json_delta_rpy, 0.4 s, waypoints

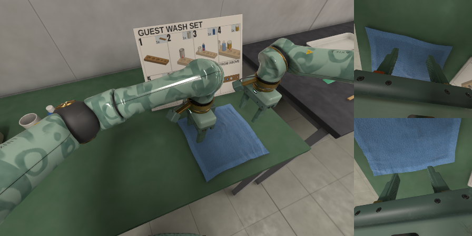R 523 -256 895, 0 0 -100, 92 39 0, 60. L 441 -58 899, 0 0 -100, 93 36 0, 60. Base. Head 0 52. Camera 156 -1 1330, 62 0 -79, 0 -100 0

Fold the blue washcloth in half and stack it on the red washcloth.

{"right": {"position": {"x": -0.6, "y": 0.2, "z": 0.2}, "rotation": {"roll": 0.0, "pitch": 0.1, "yaw": 0.1}}, "left": {"position": {"x": 1.1, "y": -19.3, "z": -3.9}, "rotation": {"roll": -0.4, "pitch": -0.1, "yaw": 1.2}}, "base": {"forward": 0.0, "left": 0.1, "turn_left": 0.0}, "head": {"pan": -0.1, "tilt": 0.0}}
